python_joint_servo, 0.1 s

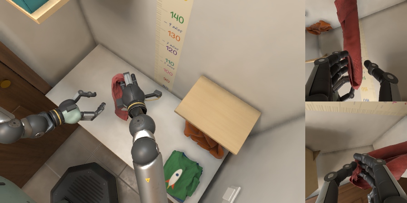R joints 105 53 -81 101 -40 9 -80, 683 -96 532, 59 72 -37, -23 -29 -93, 0, tips 0 -6 142, 23 3 144, 0 12 147, -23 5 145. L joints 134 19 -105 128 -67 -30 79, 560 -18 439, 84 -26 -48, 40 89 22, 39, tips 0 29 145, 23 -28 147, 0 -28 147, -23 -28 147. Torso joints 746. Base. Camera 450 -357 1176, 30 19 -94, 55 -83 1
right.servo_j([1.837, 0.923, -1.409, 1.756, -0.696, 0.150, -1.394])
right.gripper.move(0.000)
right.move_thumb(0.000, -0.006, 0.142)
right.move_index(0.023, 0.003, 0.144)
right.move_middle(0.000, 0.012, 0.147)
right.move_ring(-0.023, 0.005, 0.145)
left.servo_j([2.332, 0.336, -1.841, 2.236, -1.170, -0.521, 1.376])
left.gripper.move(0.039)
left.move_thumb(0.000, 0.029, 0.145)
left.move_index(0.023, -0.028, 0.147)
left.move_middle(0.000, -0.028, 0.147)
left.move_ring(-0.023, -0.028, 0.147)
torso.move(0.746)
base.move(0.000, 0.000, 0.000)

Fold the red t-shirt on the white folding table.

right.servo_j([1.837, 0.924, -1.409, 1.757, -0.696, 0.150, -1.393])
right.move_thumb(0.000, 0.001, 0.139)
right.move_middle(0.000, 0.003, 0.143)
right.move_ring(-0.023, 0.004, 0.144)
left.servo_j([2.332, 0.337, -1.840, 2.237, -1.170, -0.520, 1.373])
